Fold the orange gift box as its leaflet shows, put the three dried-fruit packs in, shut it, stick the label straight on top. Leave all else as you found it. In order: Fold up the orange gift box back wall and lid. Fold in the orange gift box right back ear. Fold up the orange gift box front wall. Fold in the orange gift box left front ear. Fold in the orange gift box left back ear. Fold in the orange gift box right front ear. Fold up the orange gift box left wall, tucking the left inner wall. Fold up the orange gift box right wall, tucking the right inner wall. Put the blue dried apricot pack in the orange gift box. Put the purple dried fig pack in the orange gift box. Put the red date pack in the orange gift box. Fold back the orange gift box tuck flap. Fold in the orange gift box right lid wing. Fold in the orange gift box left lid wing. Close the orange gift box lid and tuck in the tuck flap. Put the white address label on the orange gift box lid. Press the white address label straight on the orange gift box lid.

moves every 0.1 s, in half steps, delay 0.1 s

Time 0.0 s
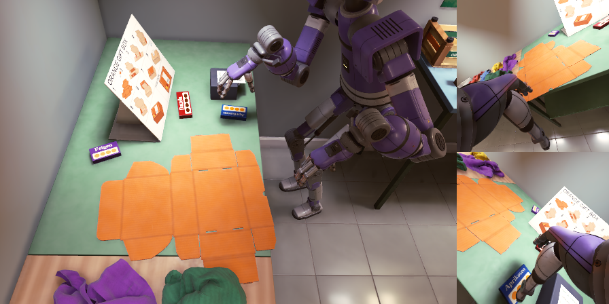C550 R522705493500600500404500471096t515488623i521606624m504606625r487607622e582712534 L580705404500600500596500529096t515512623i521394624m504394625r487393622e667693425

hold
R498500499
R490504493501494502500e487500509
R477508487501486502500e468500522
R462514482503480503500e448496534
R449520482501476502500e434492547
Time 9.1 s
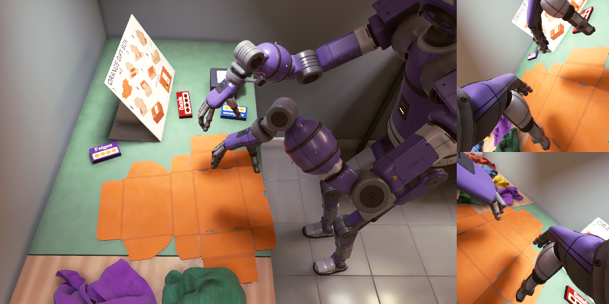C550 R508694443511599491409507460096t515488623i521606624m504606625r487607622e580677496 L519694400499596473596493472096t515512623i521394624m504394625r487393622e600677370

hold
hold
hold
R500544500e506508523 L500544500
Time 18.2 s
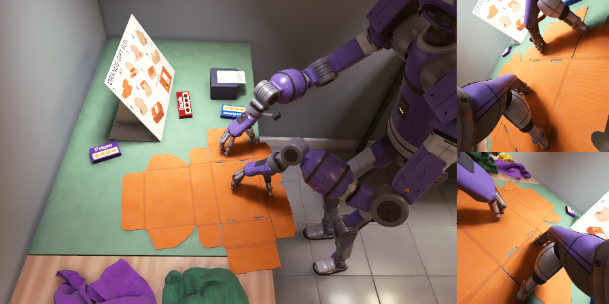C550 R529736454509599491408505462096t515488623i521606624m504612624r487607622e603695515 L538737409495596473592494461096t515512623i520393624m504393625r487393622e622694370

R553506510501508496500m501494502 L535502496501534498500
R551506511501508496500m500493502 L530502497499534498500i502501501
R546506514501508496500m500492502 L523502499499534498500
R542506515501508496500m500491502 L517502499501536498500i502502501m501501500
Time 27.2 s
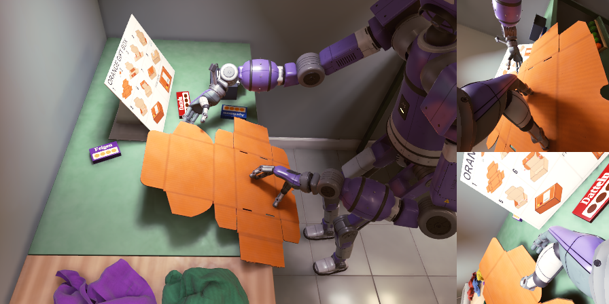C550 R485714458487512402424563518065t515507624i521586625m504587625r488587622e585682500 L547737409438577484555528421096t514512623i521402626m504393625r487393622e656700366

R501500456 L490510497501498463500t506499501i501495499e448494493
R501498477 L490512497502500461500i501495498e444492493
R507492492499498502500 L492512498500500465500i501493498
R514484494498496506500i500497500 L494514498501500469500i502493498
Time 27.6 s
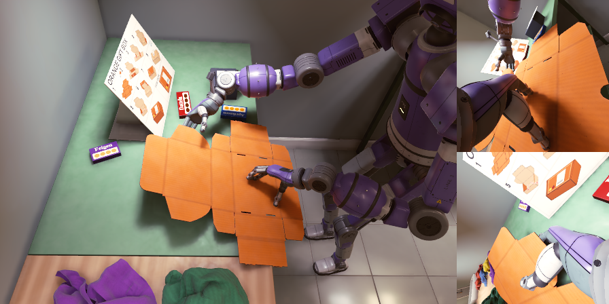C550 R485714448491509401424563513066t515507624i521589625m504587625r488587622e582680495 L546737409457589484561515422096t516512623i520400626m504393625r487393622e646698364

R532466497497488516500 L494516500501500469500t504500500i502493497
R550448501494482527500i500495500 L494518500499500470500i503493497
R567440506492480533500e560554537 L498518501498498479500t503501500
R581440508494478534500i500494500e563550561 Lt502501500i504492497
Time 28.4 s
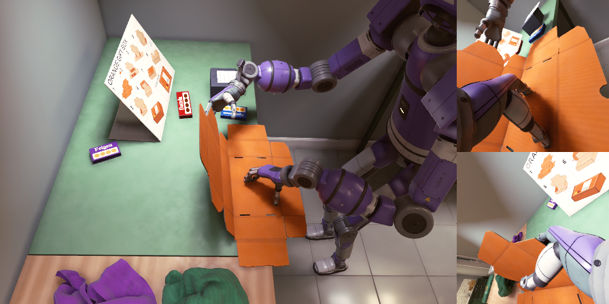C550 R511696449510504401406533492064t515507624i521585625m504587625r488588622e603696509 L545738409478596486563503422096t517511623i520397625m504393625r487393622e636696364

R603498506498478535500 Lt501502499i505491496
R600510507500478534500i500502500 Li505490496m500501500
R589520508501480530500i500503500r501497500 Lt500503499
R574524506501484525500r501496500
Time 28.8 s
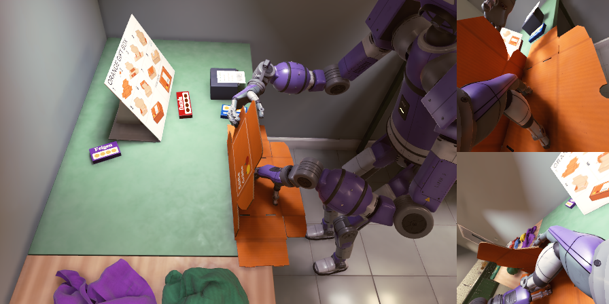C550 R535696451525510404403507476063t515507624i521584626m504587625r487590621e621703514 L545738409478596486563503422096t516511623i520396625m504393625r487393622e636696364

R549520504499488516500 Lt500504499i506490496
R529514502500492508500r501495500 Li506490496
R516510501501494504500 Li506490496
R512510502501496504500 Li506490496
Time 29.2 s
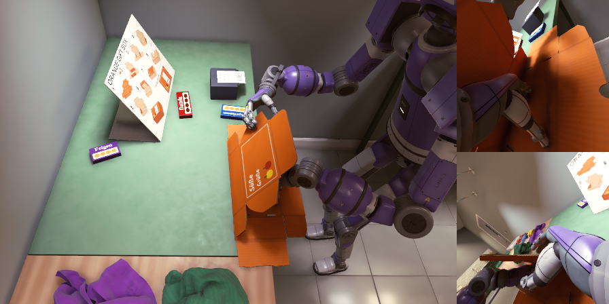C550 R545700451530513406405496469064t515507624i521586626m504586625r487588621e627704515 L545738409478597486563503423096t516511623i521395624m504393625r487393622e636696364

R512510502501496504500r500496500 Lt500504498
R513508500501496504500 Li503495498
R515508500501496504500r500496500 Lt501502499i501498499m501499501
R513508500501498504500 Lt500502499i500501500m502498501
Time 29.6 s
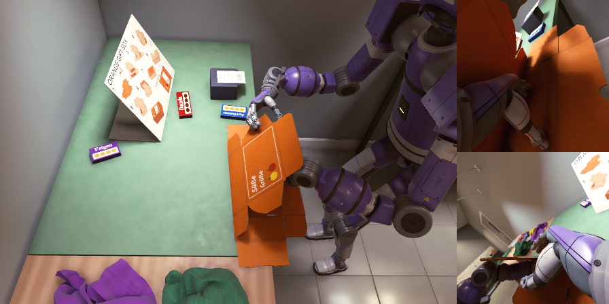C550 R548701452532515406406493467064t515507624i521586626m504586625r487587621e628704515 L545738409478597485563502422096t514513622i526387621m503395625r487393622e635697364

R508506500 Lt500501500i499503501
Lt502500500i498504502
Rr501495500 Lt504499501i496505503m502497501
Li497506502
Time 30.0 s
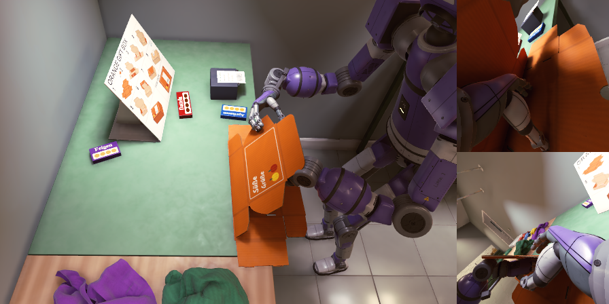C550 R550702452532516407406491466064t515507624i521586626m504586625r487588621e629705515 L545738409478597485563502422096t514514622i525388622m503396625r487393622e635697364

Li497506502m502496500
Lt503498500i498505502
Li498505502m502495500
R498502499r500495501 Lt503497501m502495500
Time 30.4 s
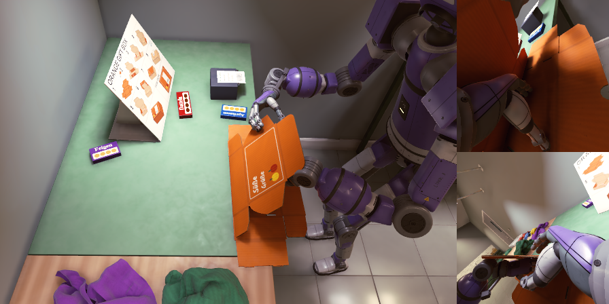C550 R550702452532516407406491466064t515507624i521586626m504586625r488588621e629705515 L545738409478596485563502422096t515514622i521393624m504395626r487393622e635697364

R471490499500502492500 Lt504495502
R432474498498506479500 Lt504494502
R403470502497508476500 Lt504493502m502496499
R397482510499508483500 Lt504493502
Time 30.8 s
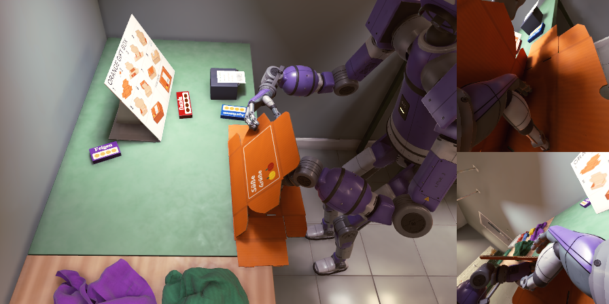C550 R543699452532513406405497468064t515507624i521586626m504586625r488584622e624703515 L545738409478596485563502422096t514514622i521393624m504393626r487393622e635696364

R399496517500506492500r499500499 Lt504492502i499505501
R399506522r499501499 Lm502499500
R415512526508504500500r499502499 Lt505491503
R430514531520510504500t500502500m500499500r500498500 Lt505490503i500506502m501501501
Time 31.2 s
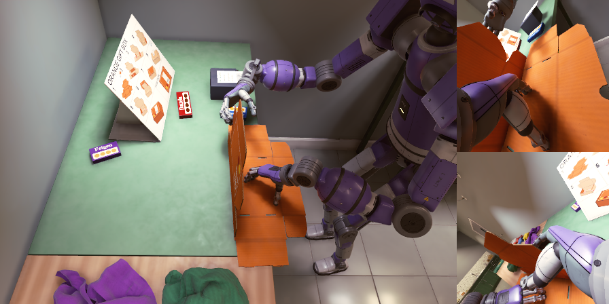C550 R522697455530510405405504471064t515507624i521586626m504586625r487584622e605696513 L545738409479597485563501422096t514513622i520393623m505390625r487393622e635696364

R449520537530514505500t500508500i500494499m500493500r500493500 Li500508503m501502501
R462522541536516507500t500513500i500489499m500488500r500488500 Lt505489503i500509503
R474526538535516509500t500512500i500489500m500488500r500488500 Lt505488503i500510503m500503501
R480530532535516509500t500511500i500488500m500489500r500495500
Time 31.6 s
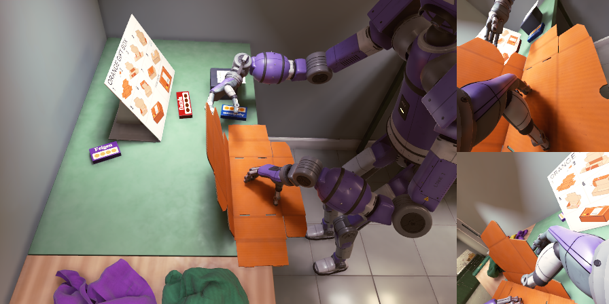C550 R510702463521528406402506480052t515513624i521581625m504580625r487578622e598691516 L545738409479597485563502422096t515513623i521394624m505391625r487393622e635696364

R487536523534514504500t500505500i500497500m500499500r500498500 Li500510503m500504500
R495540517531510501500t500497500m500499500 Lt505489503i500511503
R503546509530508499500t500501500i500497500m500497500r500497500 Lt505490502i500512503m500504500
R509550505530508497500t500509498i500494499m500496499 Lt504491502m499503500
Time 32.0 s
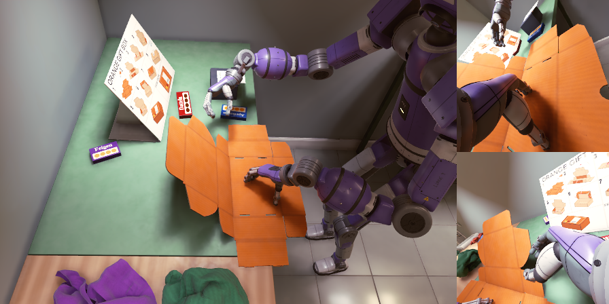C550 R507710469511550414401506490036t515522624i521573625m504573625r487572622e599690521 L545738409479597485563502422096t515513623i521394624m505393625r487393622e635696364

R510552501530508497500t499500500i500501500m500499500r500499500 Li500513503
R510552501530508497500t500499500i500501500m500499500r500499500 Lt504492501
R512554502530508497500t501511498i500493499m500496499 Lt504494501i501514503m500499500
R512554502530508497500t500501500i500498500m500499500 Lt504495500
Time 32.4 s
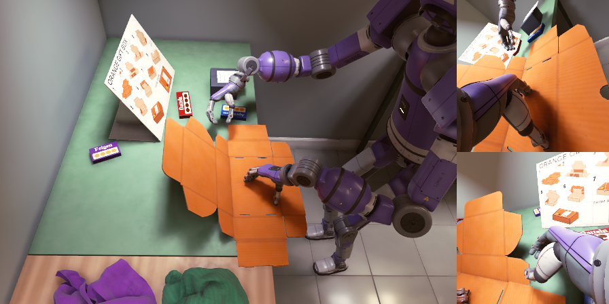C550 R510722470508570429401510499032t515523624i521572625m504570625r487570622e603692522 L545738409479597485562502422096t515512622i520395624m504395625r487393622e635696364

R506538500521504498500t501508499i500496500m500497500 Lm500498500
Rt499494502i500503501m500502501 Lt504496501m500499500
R501502498502500501500t500496501 Li501514503
hold
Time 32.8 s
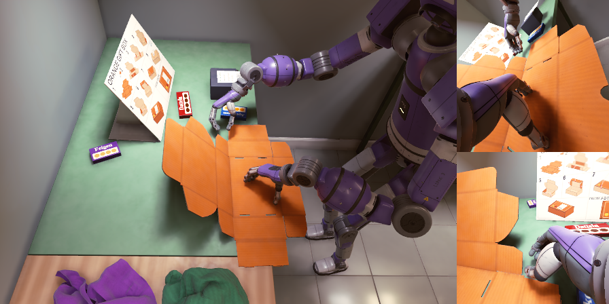C550 R511729470507578437401511503025t515528624i521568625m504568625r487569621e604693522 L545738410479597485563502422096t515512622i520396624m504394625r487393622e635696364

Li501512503
hold
R498502499
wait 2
R493510488506500495500
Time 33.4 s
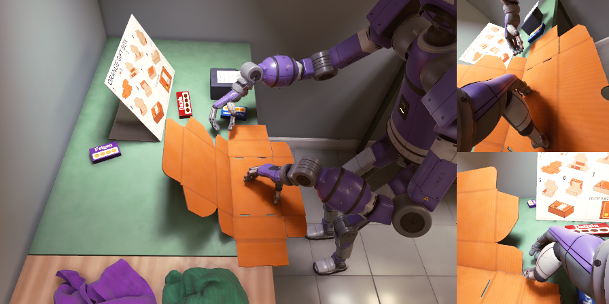C550 R511729470507578438401511503029t515525624i521569625m504569625r487569621e604693522 L545738410479597485563502422096t515512622i521397625m504394625r487393622e635696364

R490522472513498491500
R503512461514494494500 Li502512503
R528488463513492500500
R552474468511488503500
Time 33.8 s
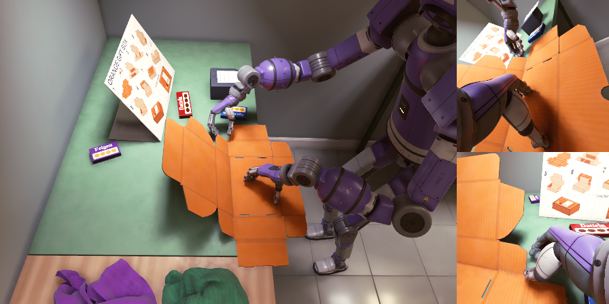C550 R511732466511582443401515502029t515525624i521569625m504569625r487569621e601692518 L545738410479597485563502422096t516512622i521397625m504394625r487393622e635696364

R567472466513484506500i500499500
R566480455512480508500
R560488441514478510500
R543500427514478510500
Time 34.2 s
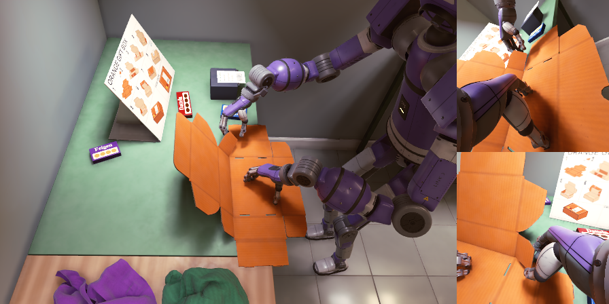C550 R523726459512587452401510493029t515525624i521570625m504569625r487569621e606695520 L545738409478597485563502422096t516512622i521397625m504394625r487393622e635696364

R525510418516478509500
R499516420515478511500
R478522427513478512500
R474520448508484509500i501500500
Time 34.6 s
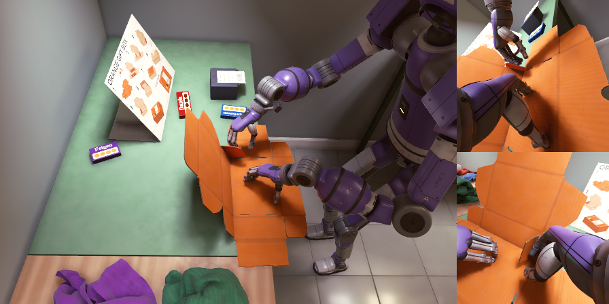C550 R529728443512593464402504478029t515525624i521568625m504569625r487569621e604696513 L545738409479597485563502422096t516512622i521397625m504394625r487393622e635696364

R482514471505492506500
R489510488
R490510493502498501500i500501500
R490510493502496501500
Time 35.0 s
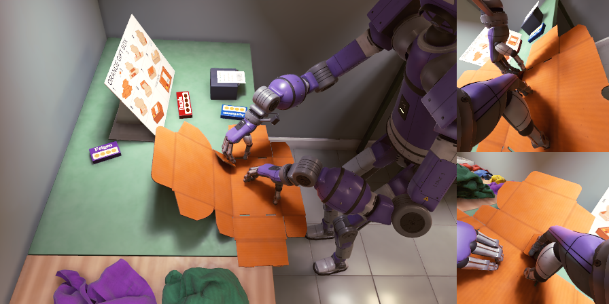C550 R525731436510595469404501471028t515525624i522568625m504569625r487569621e600695507 L545738409479597485563502422096t516512622i521397625m504394625r487393622e635696364

R492508491501496502500 Li501512503
R495506494
hold
hold
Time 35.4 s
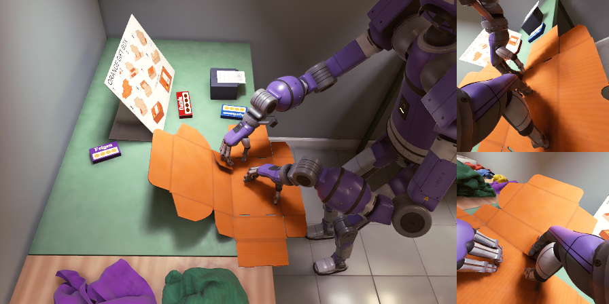C550 R523733435509595470405500469029t515525624i521569625m504568625r487569621e599694506 L545738409479597485563502422096t516512622i521397625m504394625r487393622e635696364

hold
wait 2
R521470519m500502500
R541436536
R545418532m500501500
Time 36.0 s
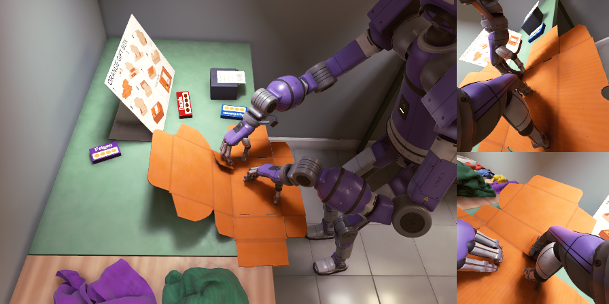C550 R526728437509595470405500469029t515525624i521569625m504570625r487569621e601695510 L545738409479597485563502422096t516512622i521397625m504394625r487393622e635696364

R535420515502496501500t500497500i500503500m500503500r500504500 L503516497
R526442497502482501500t500491500i500509500m500508500r500509500 L504504495i501511502
R522468488503468503500t500486500i500514500m500513500r500513500 L506492495
R524486484503462503500t500483500i500517500m500516500r500515500 L505480497
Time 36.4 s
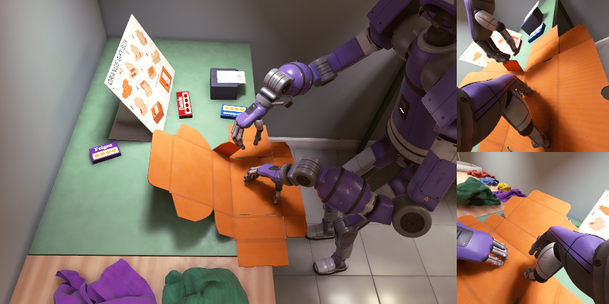C550 R533714440511595472408499461040t515520624i521575625m504575625r487575622e600693515 L545737409479597485563502422096t518510623i521401626m504394625r487393622e635696364

R526492483503460503500t500482500i500517500m500517500r500518500 L513472500498502501500t498491502i500505501m500503500r500503500
R526496483503462505500t500486500i499513500m500513500r500514500 L546478506496508507500t497486502i499502499m500509500r500508500
R522498484505462506500t500491500m500508500r500509500 L585490509492514512500t497484501i499505498m500512500r500512500
R516502482505462506500 L605496511489518515500t498489500m500512500r500512500
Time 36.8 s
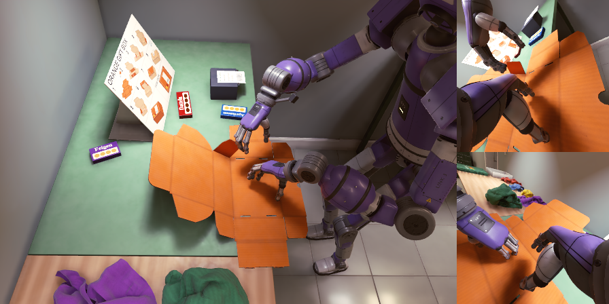C550 R538713437514596477420497440076t515502624i521593626m504593625r487593622e597691516 L549733409477596484561502421084t517502625i522409627m504397625r488397622e638696362

R510508482503462503500i500501500 L609498512488518517500t499491499i500507499m500512500r500512500
R504516480503462503500 L614500512488518517500t499491500i500510500m500512500r500512500
R498522479503462505500 L610500510489518515500t500490500i500512500m500512500r500512500
R492528477503462505500 L601510510489518515500t500490500i500512500m500512500r500512500
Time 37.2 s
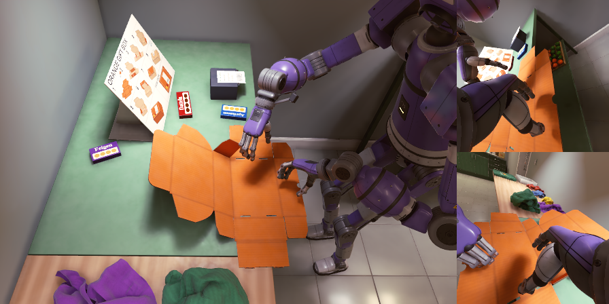C550 R540714433516598485440497420083t515497624i521596626m504596625r487596622e593688515 L572732411463591481550502413058t515488624i521417625m504413625r488412622e659693354

R486532477503462505500 L587524510489518515500t500491500i500512500m500512500r500512500
R484534478503462505500 L555552506489516515500t500491500i500505500m500512500r500512500
R485536481503462505500 L524574503492514514500t500498500i500505500m500510500r500507500
R485538487505462506500 L506582502492514512500t500497500i500503500m500505500r500505500
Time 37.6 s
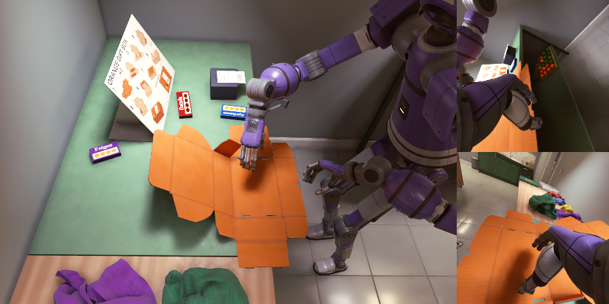C550 R538721429516598491465497406083t515497624i521596626m504596625r487596622e588685508 L589736413450584479539500408032t515476625i521431625m504428625r488427622e675687351

R483540493505462506500 L498572499493512508500t500497499m500500499r500503500
R485542495505462506500 L498544499496508505500t501486497i500508498m500502499r500503500
R488542498503466505500 Lt500499500i500501500m500501500
R494534500501480504500 L500502500500500500500t501492498i500505499m500504500
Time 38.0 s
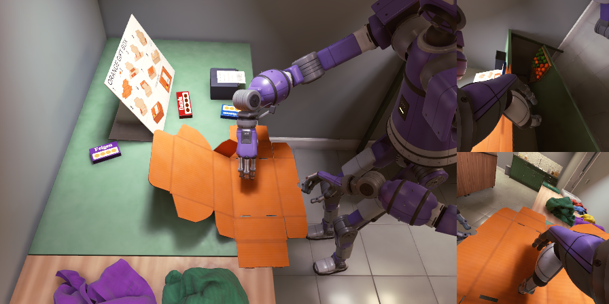C550 R534730427514599499496500400083t515497624i521596626m504596625r487596622e582680497 L589751413442579480531499405017t515468623i521437625m504433624r488433622e676688353

R496530501 Lt499505502i500496501m500500501
R499528502 Lt500504501
R500526500
R500526500 Li500499500
